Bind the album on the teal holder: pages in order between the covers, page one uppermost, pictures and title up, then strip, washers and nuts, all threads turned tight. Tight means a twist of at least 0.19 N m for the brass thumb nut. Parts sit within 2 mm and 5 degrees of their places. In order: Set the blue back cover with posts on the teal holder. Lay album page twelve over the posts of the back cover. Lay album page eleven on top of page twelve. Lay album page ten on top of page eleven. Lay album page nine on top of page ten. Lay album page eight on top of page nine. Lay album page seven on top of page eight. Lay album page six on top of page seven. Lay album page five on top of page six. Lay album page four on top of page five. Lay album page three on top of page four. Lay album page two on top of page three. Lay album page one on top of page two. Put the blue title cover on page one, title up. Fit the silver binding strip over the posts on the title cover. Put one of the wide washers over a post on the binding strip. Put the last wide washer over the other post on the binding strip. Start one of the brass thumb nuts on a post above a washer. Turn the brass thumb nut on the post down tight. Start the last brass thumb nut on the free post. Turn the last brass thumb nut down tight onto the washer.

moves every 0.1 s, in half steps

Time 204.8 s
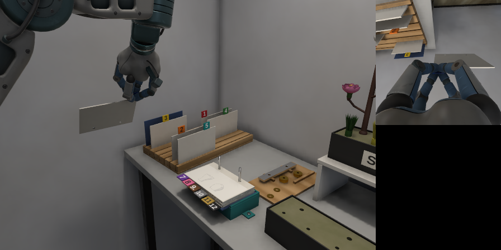C521 R461551443471584546408462512003t500490656i511500656m500511656r489500657e445492360

Rt501522485i471501479m503471479r533501475 B471500500
Rt501522485i471501479m503471479r533501475 B479500500
Rt501522485i471501479m503471479r533501475 B488500500
Rt501522485i471501479m503471479r533501475
Rt501522485i471501479m503471479r533501475
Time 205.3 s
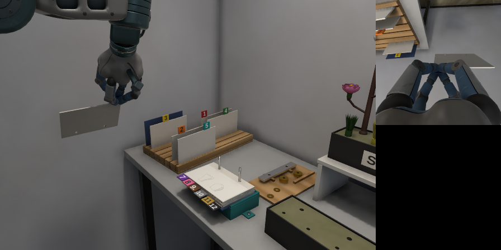C521 R453551437471584546408462512003t500490656i511500656m500511656r489500657e437491354

Rt501522485i471501479m503471479r533501475
Rt501522485i471501479m503471479r533501475
Rt501522485i471501479m503471479r533501475
Rt501522485i471501479m503471479r533501475
Rt501522485i471501479m503471479r533501475
Rt501522485i471501479m503471479r533501475
Rt501522485i471501479m504471479r533501475
Rt501522485i471501479m504471479r533501475
Rt501522485i471501479m504471479r533501475
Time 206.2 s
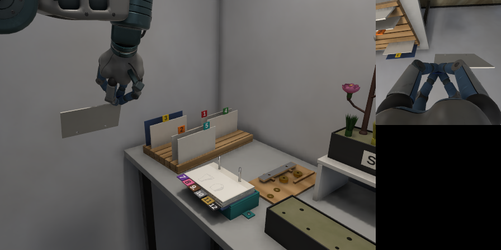C521 R454551437471584546408462512003t500490656i511500656m500511656r489500657e437492354

R517506486507514499500t501522485i471501479m504471479r533501475
R544516465515532497500t501522485i471501479m504471479r533501475
R562522445521544495500t501522485i471501479m504471479r533501475
R567526443521548495500t501522485i471501479m504471479r533501475
R565528447521548495500t501522485i471501479m504471479r533501475
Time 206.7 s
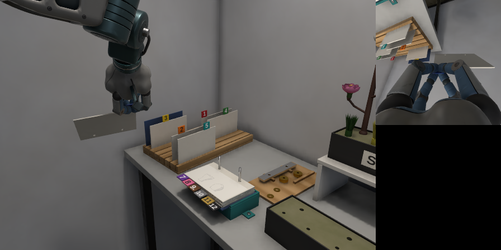C521 R465555429488577562414460532003t500490656i511500656m500511656r489500657e431483339

R563526446522548494500t501522485i471501479m504471479r533501475
R563524446522546494500t501522485i471501479m504471479r533501475
R562524449521546495500t501522485i473501481m504471479r533501475
R563526450521548495500t501522486i473501481m504471480r533501475
R563526450521548495500t501522486i473501481m504471480r533501475
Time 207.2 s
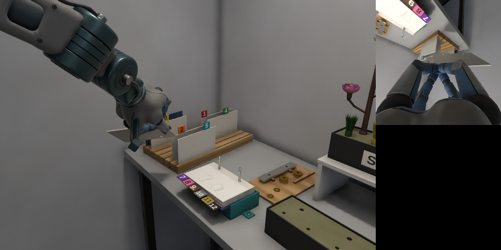C521 R483562415522563575432455558002t500490656i511500656m500511656r489500656e427479328

R563526450521546495500t501522486i473501482m504471480
R562526452521546495500t501522485i473501481m504472479r533501475
R561526454521546495500t501522485i473501481m504472479r533501475
R561526454521546495500t501522485i473501481m504472479r533501475
R561526454521546495500t501522486i473501482m504472480
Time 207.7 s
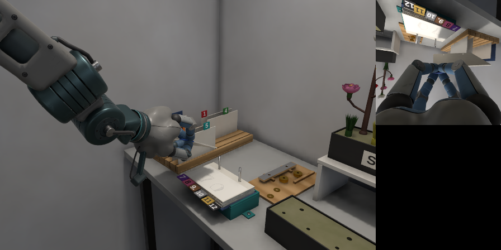C521 R501569402555547569458444572002t500490656i511500656m500511656r489500656e432481330

R560526455522546494500t501522486i473501482m504472480r532501475
R551528460522540494500t501522486i473501482m504472480r532501475
R542532468520534493500t501522486i473501482m504472480
R528536479516524491500t502522486i473501482m504472480r532501476
R511538492513512489500t502522486i473501482m505472480r532501476
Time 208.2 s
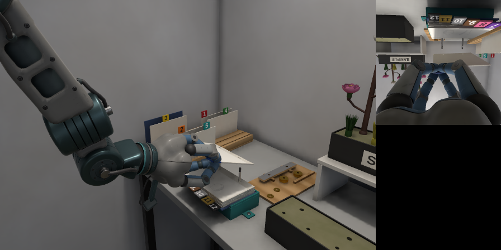C521 R514576392578532554478433571002t500490656i511500656m500511656r489500656e442489341

R503532495508504489500t502522486i473501482m505472480r532501476
R500522496505502491500t502522486i473501482m505472480r532501476
R496510498t502522486i473501482m505472480r532501476
R497504501t502522486i473501482m505472480r532501476
Rt502522486i474501482m505472480r532501476
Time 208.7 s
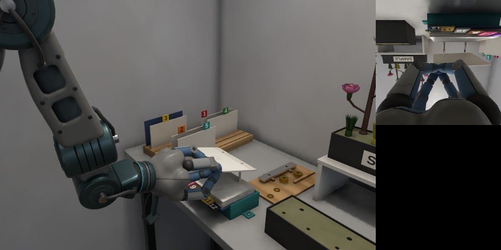C521 R514581391581525554476432569002t500490656i511500656m500511656r489500656e448495344

Rt502522486i474501482m505472480r532501476
Rt502522486i474501482m505472480r532501476
Rt502522486i474501482m505472480r532501476
Rt502522486i474501482m505472480r532501476
Rt502522486i474501482m505472480r532501476
Rt502522486i474501482m505472480r532501476
R501502498502496501500t502522486i474501482m505472480r532501476
R504504493504490502500t502522486i474501482m505472480r532501476
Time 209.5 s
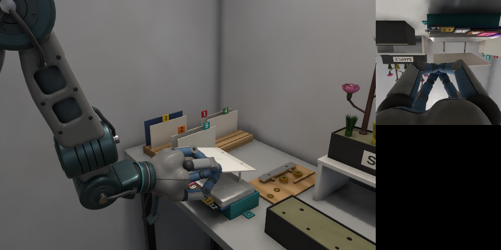C521 R514582391580525554475431568002t500490656i511500656m500511656r489500656e449496343

R507504488504488502500t502522485i474501482m505472480r532501476
R504504488504488502500t502522485i474501482m505472480r532501476
R499508497t502522485i474501482m505472480r532501476
R498510499t502522486i474501482m505472480r532501476
R499508502t502522486i474501482m505472480r532501476
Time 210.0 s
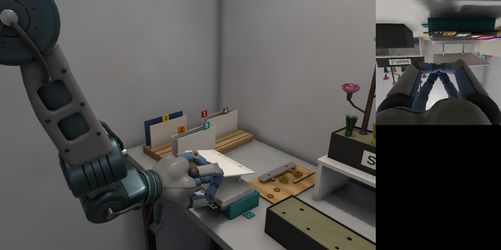C521 R515584389576525560471430565002t500490656i511500656m500511656r489500656e453499335

R499506502t502522485i474501482m505472480r532501476
R500508500t502522485i474501482m505472480r532501476
R500510500t502522485i474501482m506472480r532501476
R501510498t502522485i474501482m506472480r532501476
R501510498t502522485i474501482m506472480r532501476
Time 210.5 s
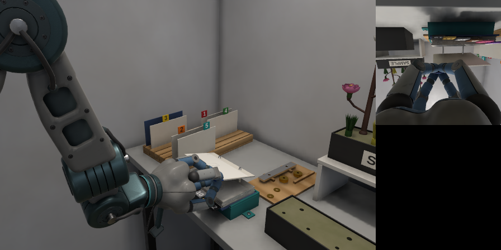C521 R515586389576525561471430565002t500490656i511500656m500511656r489500656e454501335

R500508500t502522485i474501482m506472480r532501476
R499506502t502522485i474501482m506472480r532501476
R499506502t502522485i474501482m506472480r532501476
R500508500t502522485i474501482m506472480r532501476
R501508498t502522485i474501482m506472480r532501476
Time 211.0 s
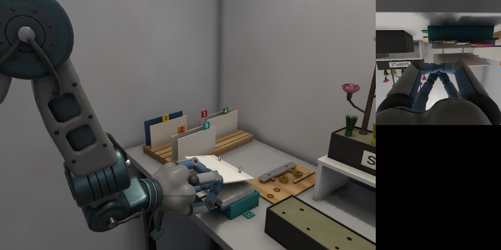C521 R515588389576525561471430565002t500490656i511500656m500511656r489500656e455503336

R501506498t502522485i474501482m506472480r532501476
Rt502522485i474501482m506472480r532501476
Rt502522485i474501482m506472480r532501476
Rt502522485i474501482m506472480r532501476
Rt502522485i474501482m506472480r532501476
R500504500t501515491i482501489m503481488r522501485
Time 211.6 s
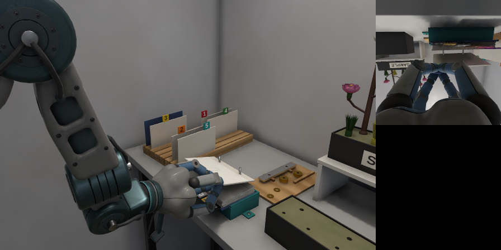C521 R515589389576525561471430565002t500490656i511500656m500511656r489500656e456503336

R500518500t500504498i496500498m501495498r505500497
R500526500t500498500i502500500m500502500r498500500
R500518500t500497500i504500500m500503500r497500500
R496506498t500493500i507500500m500507500r494500500
R489500492t500491500i508500500m500509500r492500500
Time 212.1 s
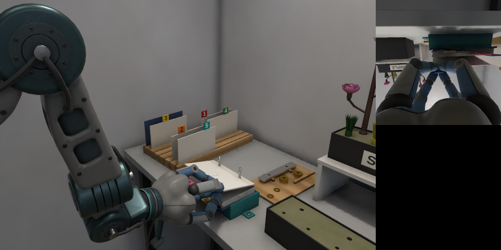C521 R514593389576525561471430565013t500484656i516500657m500516656r484500657e458507337

R477500483t500491501i508500501m500509501r491500501
R467498477t500496501i504500501m500504501r496500501
R460494485496492500500
R457482513481474501500
R453470536467458503500
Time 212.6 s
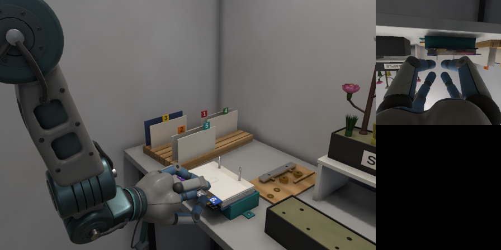C521 R504591388568531567464435567025t500478657i522500658m500522657r478500658e453503332

R450462550460450503500
R449460557457448504500
R451460558457446504500
R450460559457446504500
R451460558457446504500
